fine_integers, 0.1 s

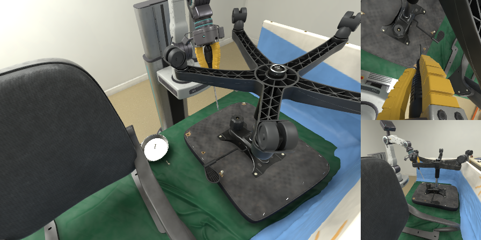R 394 -86 1169, 44 -11 -89, 60 -70 39, 16. Camera 837 -494 1549, -59 33 -74, 56 82 -9
39388,-8589,116945,26076,10437,5478,1585

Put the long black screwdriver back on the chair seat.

39394,-8582,114987,26077,10440,5488,430
